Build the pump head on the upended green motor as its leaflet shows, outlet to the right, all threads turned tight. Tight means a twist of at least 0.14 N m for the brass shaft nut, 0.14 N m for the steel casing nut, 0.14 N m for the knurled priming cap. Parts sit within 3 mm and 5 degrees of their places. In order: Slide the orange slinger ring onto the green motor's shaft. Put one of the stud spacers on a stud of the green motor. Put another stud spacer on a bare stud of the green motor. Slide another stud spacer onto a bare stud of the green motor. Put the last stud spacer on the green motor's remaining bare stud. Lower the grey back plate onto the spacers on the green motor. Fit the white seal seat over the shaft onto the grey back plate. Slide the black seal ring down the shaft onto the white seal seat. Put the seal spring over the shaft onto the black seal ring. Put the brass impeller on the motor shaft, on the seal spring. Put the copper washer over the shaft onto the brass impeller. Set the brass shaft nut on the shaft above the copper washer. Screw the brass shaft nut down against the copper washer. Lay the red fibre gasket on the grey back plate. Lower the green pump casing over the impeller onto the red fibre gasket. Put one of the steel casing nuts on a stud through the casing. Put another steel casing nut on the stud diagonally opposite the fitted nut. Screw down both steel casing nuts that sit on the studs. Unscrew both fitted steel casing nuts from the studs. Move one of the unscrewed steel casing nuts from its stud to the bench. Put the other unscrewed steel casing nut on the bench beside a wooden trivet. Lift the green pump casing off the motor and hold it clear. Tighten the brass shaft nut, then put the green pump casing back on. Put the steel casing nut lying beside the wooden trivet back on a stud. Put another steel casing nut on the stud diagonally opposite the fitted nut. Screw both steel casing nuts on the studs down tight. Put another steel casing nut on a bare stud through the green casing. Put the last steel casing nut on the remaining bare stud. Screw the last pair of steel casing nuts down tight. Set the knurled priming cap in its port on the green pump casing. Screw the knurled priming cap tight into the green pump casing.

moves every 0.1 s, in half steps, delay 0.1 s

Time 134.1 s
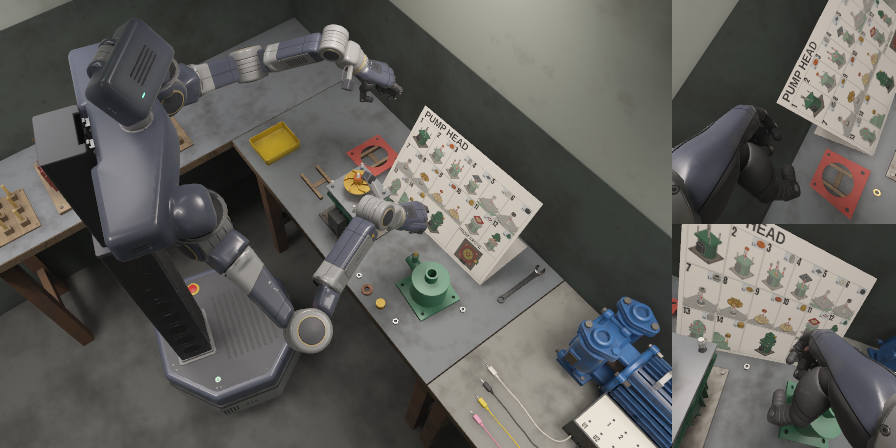C558 R533819452493598519594500533023t517520607i517573608m506543574r490541566l479540559e472782366 L521791533503600505400503499021t516478607i517428608m506457574r490460566l478461560e432778559

B506517486
B503508493
hold
hold
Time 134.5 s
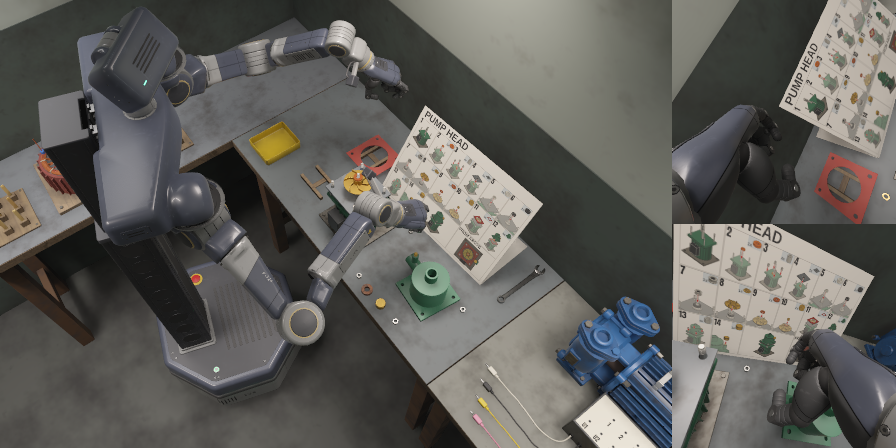C558 R533820453493598519595500531023t517520607i517573608m506543574r490541566l479540559e470782368 L524791534503600505400503502021t516478607i517428608m506457574r490460566l478461560e435778563

hold
hold
hold
R498480514500506500500t500506500i500495500 L485514533500510500500
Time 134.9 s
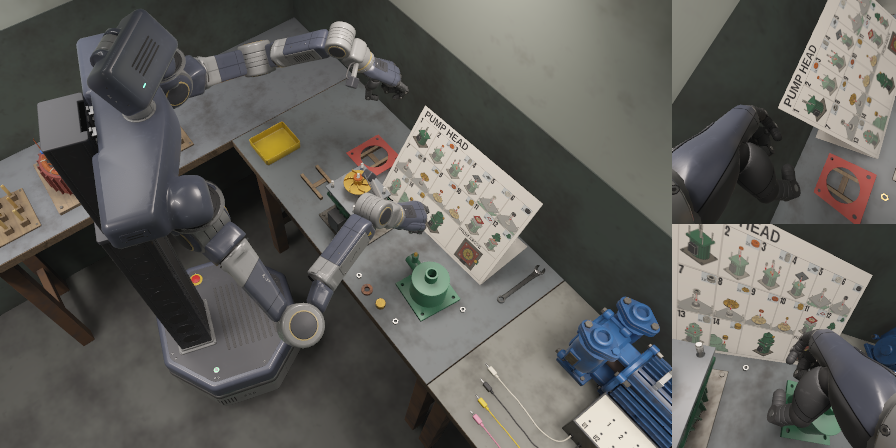C558 R533820452493598519595500531023t517520607i517573608m506543574r490541566l479540559e470782368 L524791533503600505400503502021t516478607i517428608m506457574r490460566l478461560e435778562

R499462530500512500500 L472530564500518500500
R497470559501522498500i501495500 L463540586497524501500
R498490584501532498500e552494573 L460546594497528501500
R501500593502536501500e555494589 L460548598499528502500
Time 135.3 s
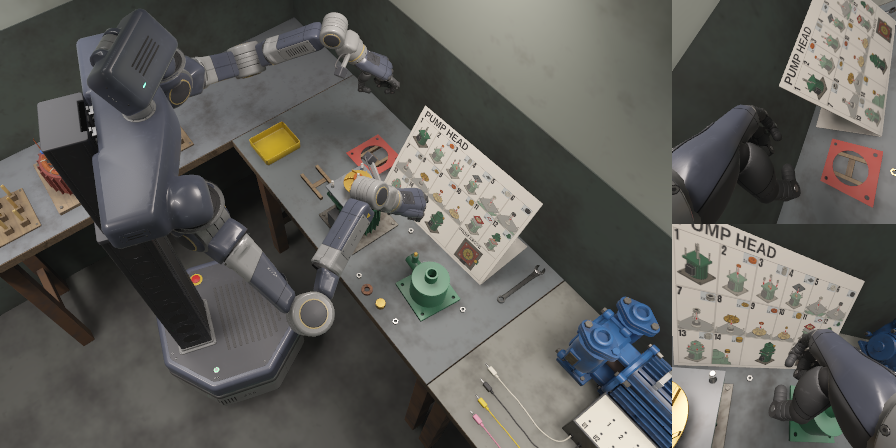C558 R534815462496598521598500519015t517526607i517568608m506543574r490541566l479540559e475781374 L518798547503600504401502516021t516478607i517428608m506457574r490460566l478461560e427783567

R499500592502536501500t500497499i500499499e549494598 L461548596499528502500
R492498589503536499500t500501498i500496498m500500499r500500499l500500499e540494603 L460546594499528502500
R484498586501536498500t501502500i499500500m500500501r500499500l500499500e531494603 L461544590499526502500
R473498582501536498500t500503499i500497499m500501500e524494607 L467536577500522500500
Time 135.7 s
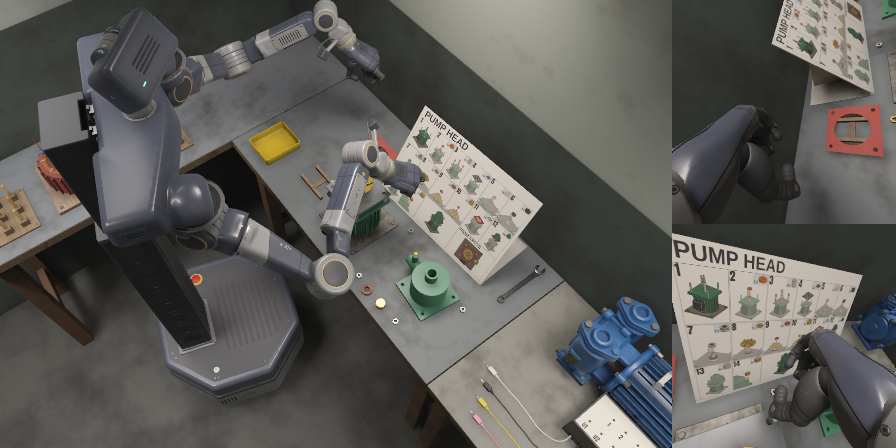C558 R533815484502597522599500488013t517527606i518565607m506543574r490540565l479539559e487779400 L509810571502600503408501538021t516478607i517428608m506457574r490460566l478461560e414788571

R464498578503536499500t501501501i500502501m500500501r500500501l500500501e514494605 L474528559500518500500
R455498574503536499500e505494605 L485514533500512500500
R445500573503536499500t500499501e495494608
R435500569503536499500e486494609
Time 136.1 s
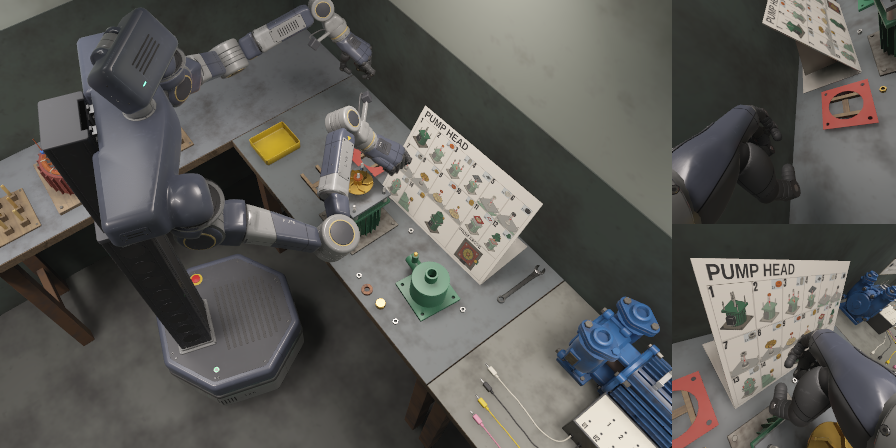C558 R525815499508597522594500465012t518528607i518567608m506543574r490540566l478539560e488778417 L505814579502600502411501546021t516478607i517428608m506457574r490460566l478461560e412787572

R428500566501536498500
R424512564501534498500
R428532561503532499500
R444560547503526499500
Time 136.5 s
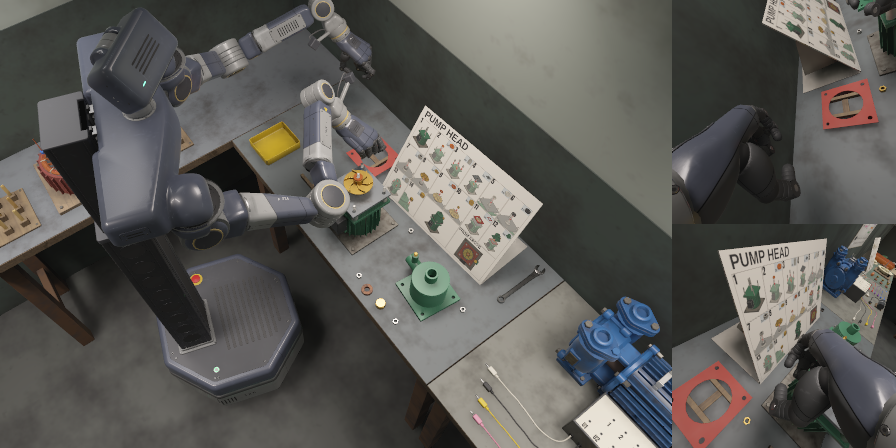C558 R510817514515597520581500442013t517527607i518567608m506543574r490540566l478539560e483778440 L505814579502600502411501546021t516478607i517428608m506457574r490460566l478461560e412787572

R462584530500518500500e459524548
R480596513e469528524
R492602503502502501500e473534508
R497604497e474534505
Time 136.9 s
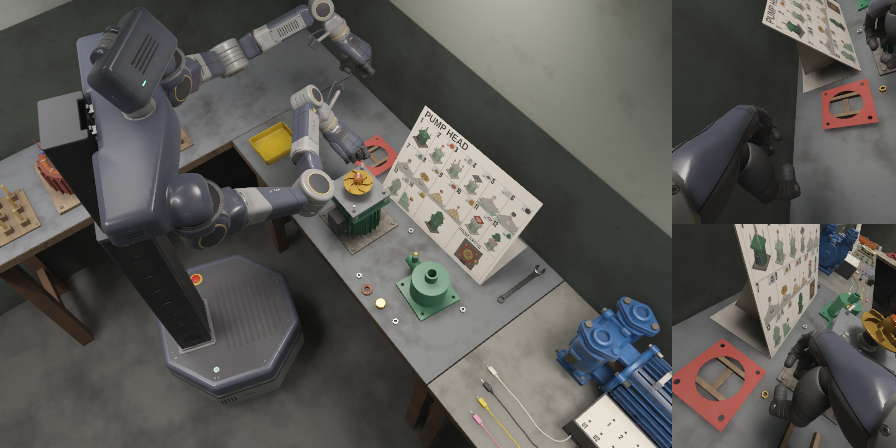C558 R503838520517597519574500432013t517527607i518567608m506543574r490540566l478539560e473785451 L505814579502600502411501546021t516478607i517428608m506457574r490460566l478461560e413787572

R497600497
R499584497
R499562497
R499532497
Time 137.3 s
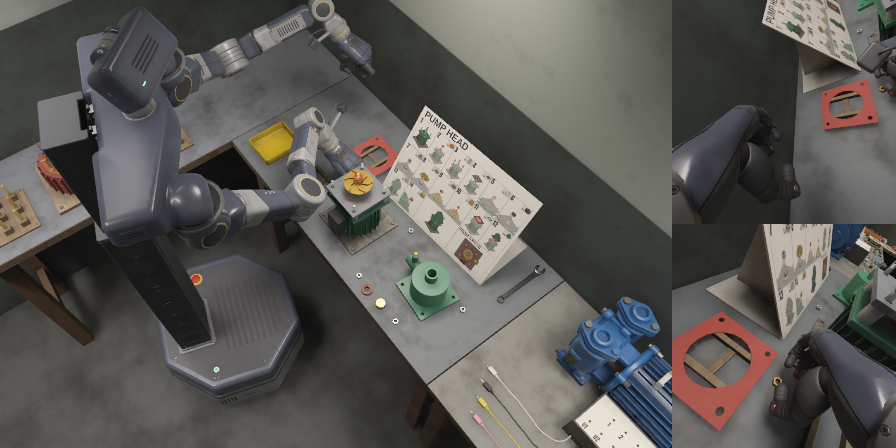C558 R503856520517597519574500433013t517527607i518567608m506543574r490540566l478539560e468790453 L505814579502600502411501546021t516478607i517428608m506457574r490460566l478461560e412787572

hold
hold
R499498497
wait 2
L500498496
R500498496
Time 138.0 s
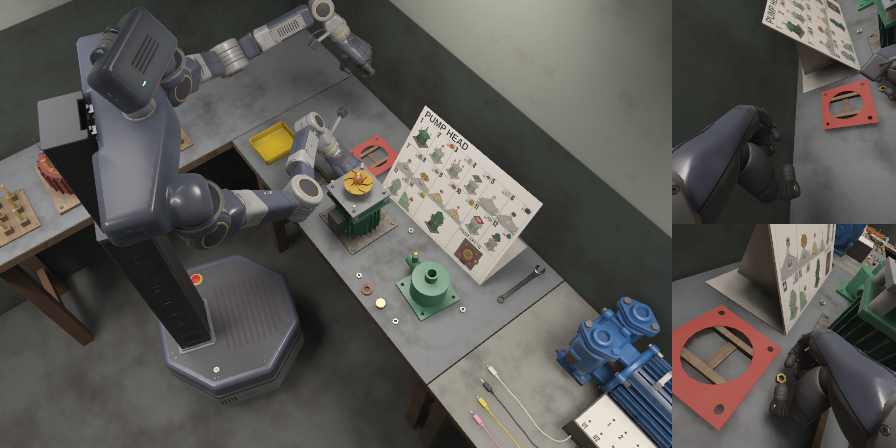C558 R503859520517597519574500433013t517527607i518567608m506543574r490540566l478539560e467791453 L505814579502600502411501546021t516478607i517428608m506457574r490460566l478461560e412787572

L498498495
L498498495
hold
L499498497
